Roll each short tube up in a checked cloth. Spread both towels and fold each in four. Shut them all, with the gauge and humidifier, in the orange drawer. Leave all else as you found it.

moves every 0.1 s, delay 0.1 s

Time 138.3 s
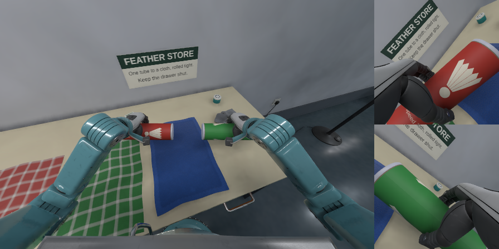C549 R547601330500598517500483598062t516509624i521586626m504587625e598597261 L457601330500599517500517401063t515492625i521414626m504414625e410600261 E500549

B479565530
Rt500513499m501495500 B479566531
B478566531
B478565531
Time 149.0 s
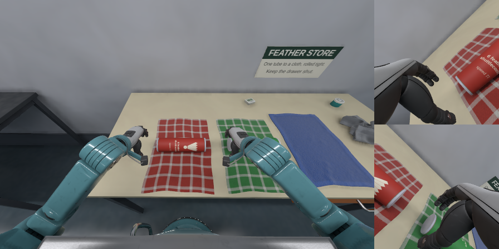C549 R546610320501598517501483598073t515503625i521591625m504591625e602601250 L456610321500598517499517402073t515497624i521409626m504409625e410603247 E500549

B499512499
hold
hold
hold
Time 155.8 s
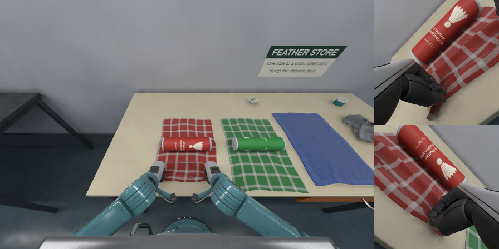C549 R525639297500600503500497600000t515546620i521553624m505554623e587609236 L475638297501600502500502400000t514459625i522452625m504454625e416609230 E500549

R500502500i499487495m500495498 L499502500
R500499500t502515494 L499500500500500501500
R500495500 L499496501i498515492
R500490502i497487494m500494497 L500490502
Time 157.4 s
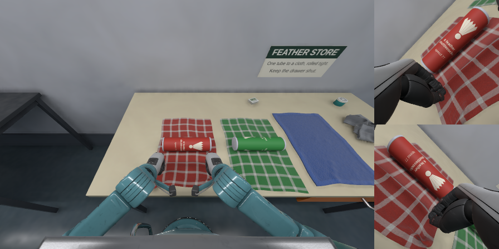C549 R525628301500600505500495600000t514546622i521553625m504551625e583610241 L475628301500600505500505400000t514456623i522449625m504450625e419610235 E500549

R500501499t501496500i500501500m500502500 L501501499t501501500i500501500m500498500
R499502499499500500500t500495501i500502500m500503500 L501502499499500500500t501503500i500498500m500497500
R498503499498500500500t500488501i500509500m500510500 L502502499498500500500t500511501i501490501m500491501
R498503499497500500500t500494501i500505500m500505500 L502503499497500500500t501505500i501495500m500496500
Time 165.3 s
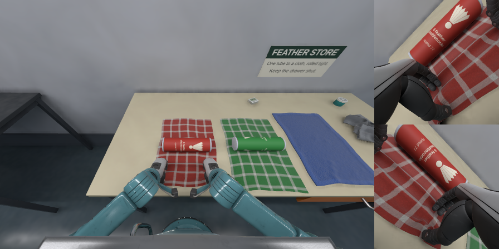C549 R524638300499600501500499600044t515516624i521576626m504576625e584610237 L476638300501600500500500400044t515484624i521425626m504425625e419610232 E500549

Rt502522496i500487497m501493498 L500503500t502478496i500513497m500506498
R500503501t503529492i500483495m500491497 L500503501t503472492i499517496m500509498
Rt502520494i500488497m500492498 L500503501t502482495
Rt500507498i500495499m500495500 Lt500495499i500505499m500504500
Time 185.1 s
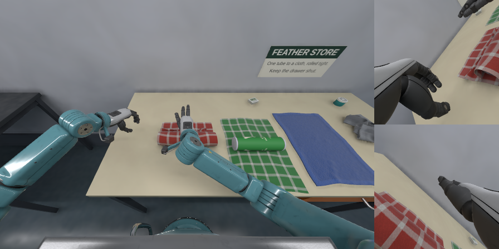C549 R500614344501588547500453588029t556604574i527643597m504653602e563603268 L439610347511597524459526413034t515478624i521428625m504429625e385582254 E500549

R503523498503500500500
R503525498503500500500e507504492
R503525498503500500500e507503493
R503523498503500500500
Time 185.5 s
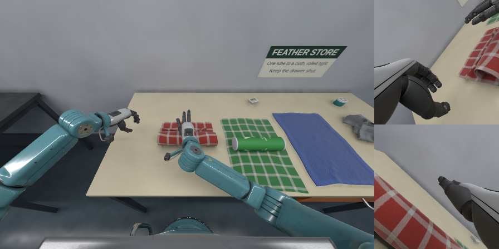C549 R501622344500586551500449586029t555604574i527643597m504653602e566605264 L439610347511597524459526413034t515478624i521428625m504429625e385582254 E500549

R502520498503500500500
R501515499
R501510499501500500500
hold
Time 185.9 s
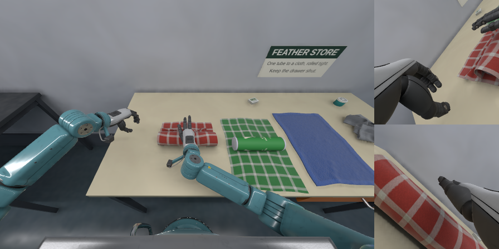C549 R502631343500584554500446584029t555604574i527643597m504653602e567607261 L439610347511597524459526413034t515478624i521428625m504429625e385582254 E500549

hold
R500500500
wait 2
R500502501
R500504501
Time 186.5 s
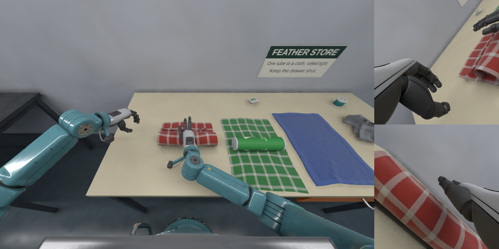C549 R503632343500584554500446584029t555604574i527643597m504653602e568607261 L439610347511597524459526413034t515478624i521428625m504429625e385582254 E500549

R500505500
R500505499
R500504500501500501500
R500504500
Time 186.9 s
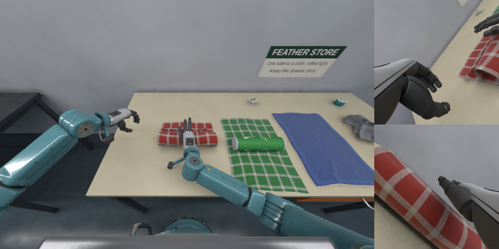C549 R503634343500584554500446584029t555604574i527643597m504653602e567607261 L439610347511597524459526413034t515478624i521428625m504429625e385582254 E500549

R500505500500500500500
R500505500
R500505500
R500505500
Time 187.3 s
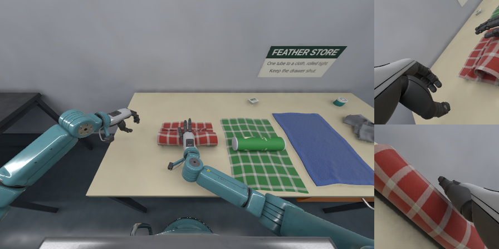C549 R503636343500584555500445584029t555604574i527643597m504653602e567607260 L439610347511597524459526413034t515478624i521428625m504429625e385582254 E500549

R500505500
R500505500
R500504500
R500504500
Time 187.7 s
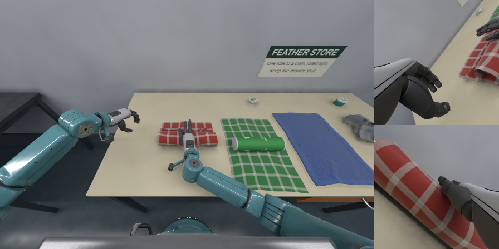C549 R503638343500584555500445584029t555604574i527643597m504653602e567607260 L439610347511597524459526413034t515478624i521428625m504429625e385582254 E500549

R500505500
R500505500
R500500500
Rt501499501
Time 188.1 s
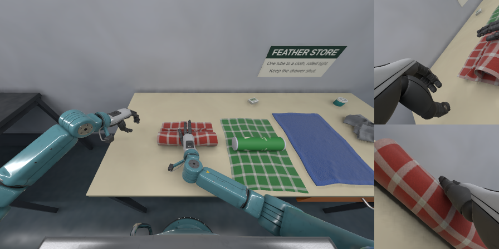C549 R502639343499583555500445583029t555604573i527643597m504653602e567608260 L439610347511597524459526413034t515478624i521428625m504429625e385582254 E500549

Rt501499501
hold
Rt501500501
hold
R500500500500500500500t500500501
R500501498500500501500
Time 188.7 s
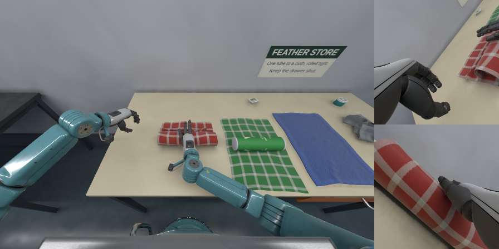C549 R502639343500584555500445584029t556604574i527643597m504653602e567608259 L439610347511597524459526413034t515478624i521428625m504429625e385582254 E500549

R499502495500500502500
R498503492500500504500t501499501
R497503490500500505500
R498503489500500505500
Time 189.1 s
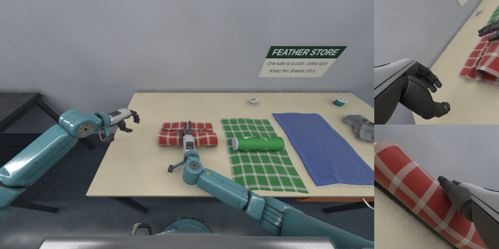C549 R502639341497584555502445584029t556604574i527643597m504653602e567608258 L439610347511597524459526413034t515478624i521428625m504429625e385582254 E500549

R498502489499500505500
R498502488499500504500t499500501
R499502488500500503500
R500502488
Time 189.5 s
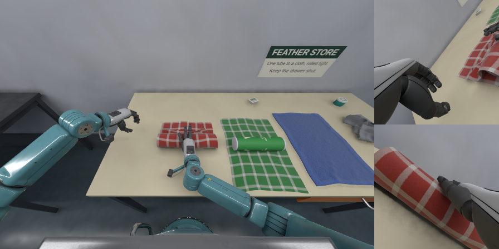C549 R501640336491583554506446584030t557603575i527643597m504653602e568609254 L439610347511597524459526413034t515478624i521428625m504429625e385582254 E500549

R500502489t501500500
R500501489
R500502489
R499502489t499500500
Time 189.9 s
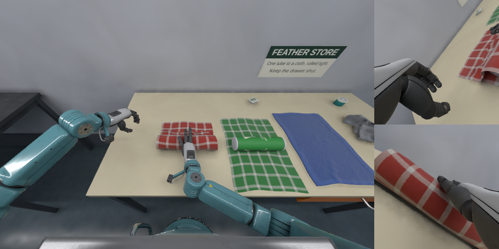C549 R501640331490583555507446584030t557603575i527643597m504653602e569610250 L439610347511597524459526413034t515478624i521428625m504429625e385582254 E500549

R499502489t498501500
R500502488t497501501
R500501488t498500501
R500501488t498500501
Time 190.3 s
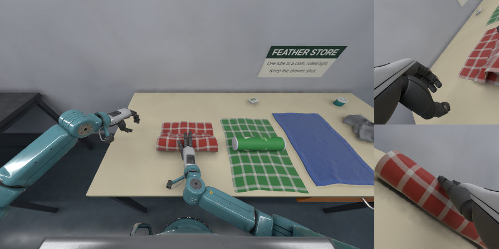C549 R501641326490583555507446584029t556604574i527643597m504653602e570611247 L439610347511597524459526413034t515478624i521428625m504429625e385582254 E500549

R500502488t500500499
R500502489t501500499
R500502489m500499501
R500502488
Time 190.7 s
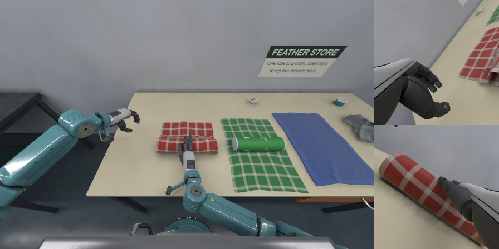C549 R501641321490583555507446584030t555604574i527643597m504654601e571612244 L439610347511597524459526413034t515478624i521428625m504429625e385582254 E500549

R500503488i500500501m500498502
R500503488
R499503488
R500503489i499497503m499497503
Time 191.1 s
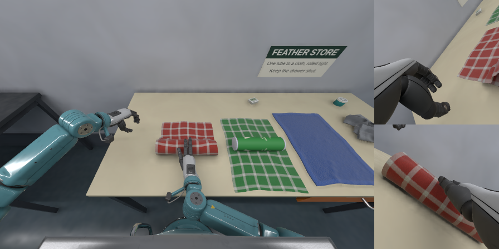C549 R500642316490583555507445583031t555604574i527646594m505655600e572612240 L439610347511597524459526413034t515478624i521428625m504429625e385582254 E500549

R500503490i499497504m499497504
R500503492i499496505m500496504
R500503494m500496505
Ri499495506m500495506
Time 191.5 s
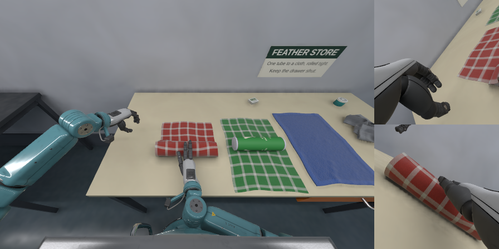C549 R500642312490582556507445583032t555604574i527646594m504655599e572612238 L439610347511597524459526413034t515478624i521428625m504429625e385582254 E500549

hold
Ri499495506m499495506
Rm499495506
Ri499495505m499494506
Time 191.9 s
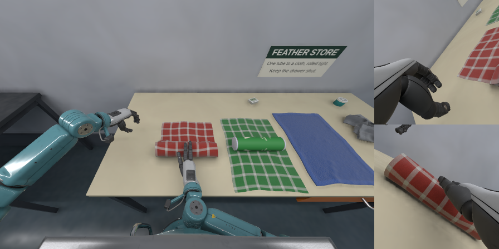C549 R500641312490582556507444583031t555604574i527645596m504655600e572612237 L439610347511597524459526413034t515478624i521428625m504429625e385582254 E500549

hold
Ri500494505m500494506
hold
Ri500495505m500495506
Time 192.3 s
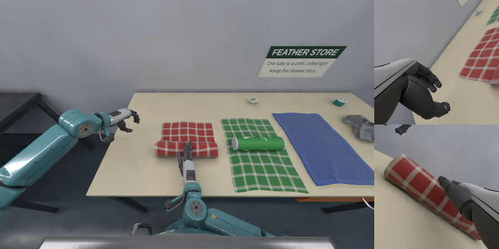C549 R500641312490582556507444583030t555604574i527644596m504654601e572612237 L439610347511597524459526413034t515478624i521428625m504429625e385582254 E500549

hold
Ri500495506
hold
R500505499
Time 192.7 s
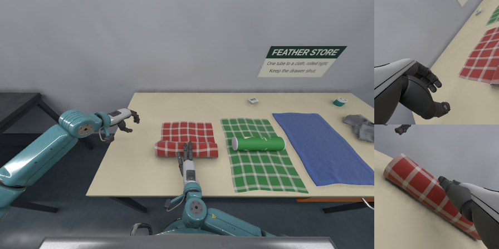C549 R500641312490582557507444583030t555604574i527643596m504654602e572612237 L439610347511597524459526413034t515478624i521428625m504429625e385582254 E500549

R500504495496500500500
R500503490495499500500i499495506
R500504489m499494506
R500504489
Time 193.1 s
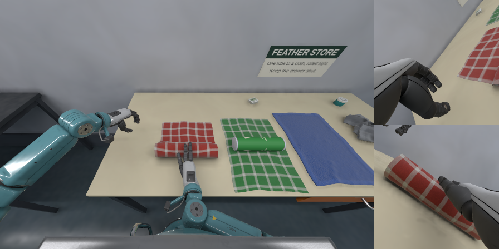C549 R500641310490583555507445583030t555604574i527643597m505654601e573612236 L439610347511597524459526413034t515478624i521428625m504429625e385582254 E500549

R500505492
R500504495i500496504m500494507
R500504500
R500503504i500497503
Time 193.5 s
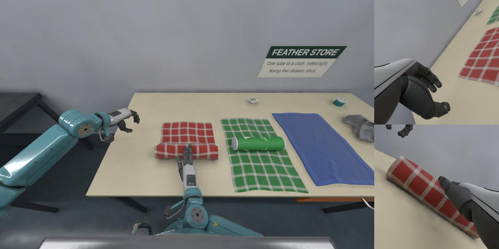C549 R500641306489583555506445584029t555604574i526642598m504654601e573612234 L439610347511597524459526413034t515478624i521428625m504429625e385582254 E500549

R500503509
R500503512m500493507
R501503513i500498502
R501502514
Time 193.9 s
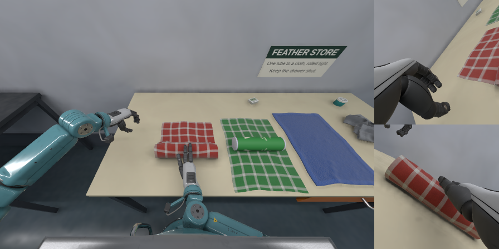C549 R500640309489583555506446584029t555604574i526642598m504653603e573612235 L439610347511597524459526413034t515478624i521428625m504429625e385582254 E500549

R500502514i500499502m500495505
R500502513
R500501513i500499501m500497503
R500501514
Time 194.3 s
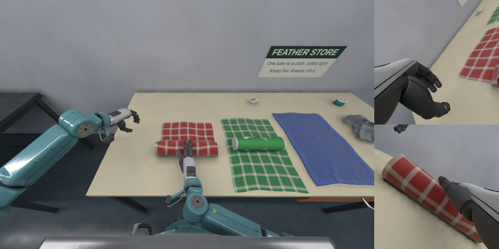C549 R501640315490584554506446584028t555604574i527643598m504651604e572612238 L439610347511597524459526413034t515478624i521428625m504429625e385582254 E500549

R500501514i500498501m500499502
R500501513i500497502m500502498
R500501514i500500499m500503496
R500502514m500503496
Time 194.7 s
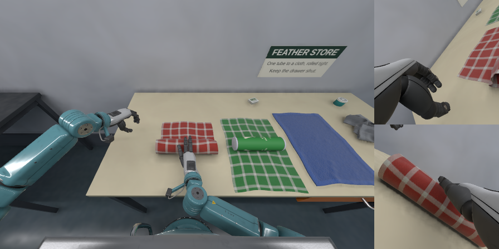C549 R501640320489584554506447584027t555604574i527641600m504650606e571612241 L439610347511597524459526413034t515478624i521428625m504429625e385582254 E500549

R500502514i500501497
R500501513i500502496
R499500513i500503495
R499500514i500503494
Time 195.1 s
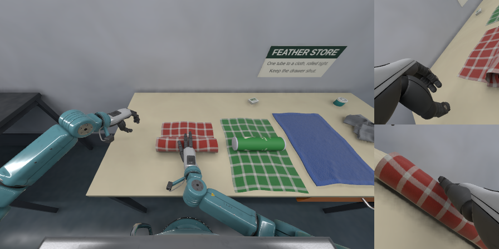C549 R501640326489584553506447585028t555604574i527641600m504653602e570612245 L439610347511597524459526413034t515478624i521428625m504429625e385582254 E500549

R500500514i501504492
R500500514i500503495
R500500513i500500501
R500500513i500498504
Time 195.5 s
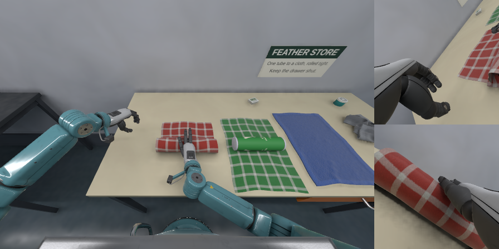C549 R501640331489584553506447585030t555604574i527645593m504653602e568611248 L439610347511597524459526413034t515478624i521428625m504429625e385582254 E500549

R500500513i500498503
R500500513t500500501
R500501513
R500501512
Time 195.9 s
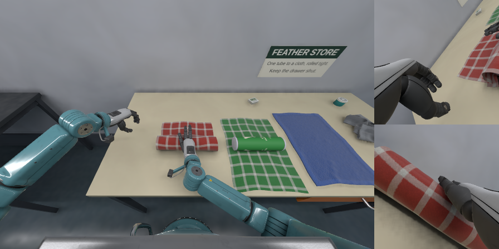C549 R500639337489584553506447585029t556604574i527643597m504653602e567610252 L439610347511597524459526413034t515478624i521428625m504429625e385582254 E500549

R501501508
Rt500499501
hold
Rt499500501
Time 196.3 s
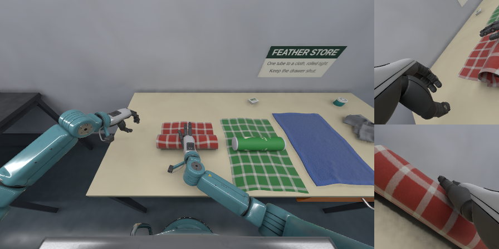C549 R500639340489584553506447585029t556604574i527643597m504653602e566610254 L439610347511597524459526413034t515478624i521428625m504429625e385582254 E500549

R500502500t499500501
R500502504
R500502509
R501502512
R501502513t499500501
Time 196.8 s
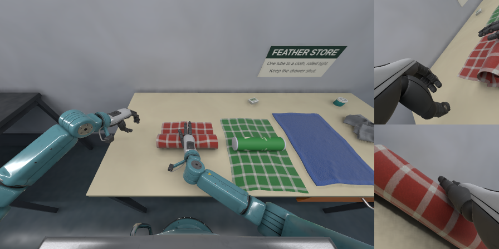C549 R500639342489584553506447585029t556604574i527643597m504653602e565609255 L439610347511597524459526413034t515478624i521428625m504429625e385582254 E500549

R501502513
R501502513
R501502513t500499501
R501503513t501499500
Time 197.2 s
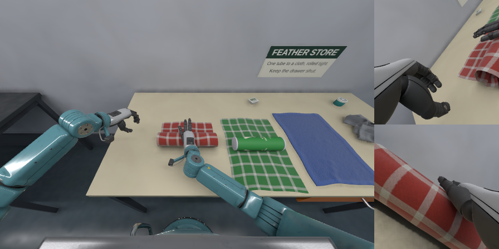C549 R500639348489584553506447585029t556604575i527643597m504653602e564608258 L439610347511597524459526413034t515478624i521428625m504429625e385582254 E500549

R501503513t500500499
R501503513
R500502513
R500502513t501500500
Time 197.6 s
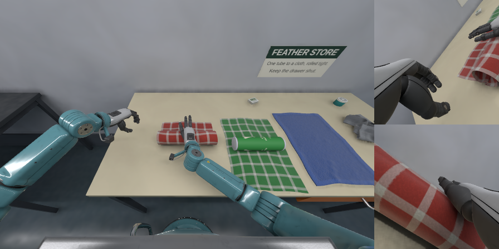C549 R501638353489584553507448585029t555604574i527643597m504653602e563607262 L438610347511597524459526413034t515478624i521428625m504429625e385582254 E500549

R500502513
R500502512
R500501513
R500501513
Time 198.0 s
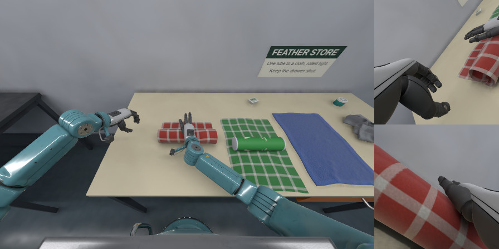C549 R501638359489584553506448585029t556604574i527643597m504653602e561605265 L439610347511597524459526413034t515478624i521428625m504429625e385582254 E500549

R500501513
R501501513
R501501513
R500501513
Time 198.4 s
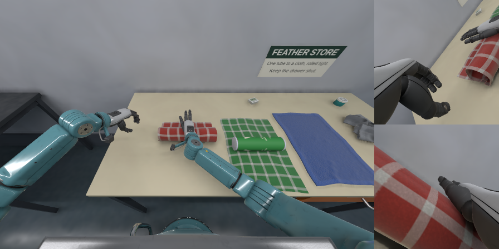C549 R501638364489584552506448585029t556604574i527643597m504653602e559603269 L439610347511597524459526413034t515478624i521428625m504429625e385582254 E500549

R500501513
R500501512
R500501507
hold
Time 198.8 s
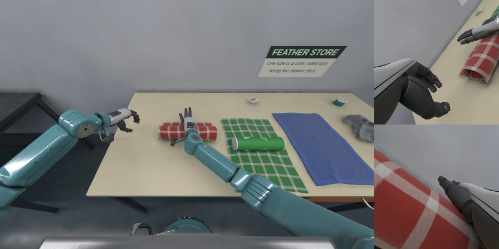C549 R501638370489584552506448585029t556604574i527643597m504653602e556601272 L439610347511597524459526413034t515478624i521428625m504429625e385582254 E500549

hold
R500498500
R500494499501501500500
R500490498502501500500
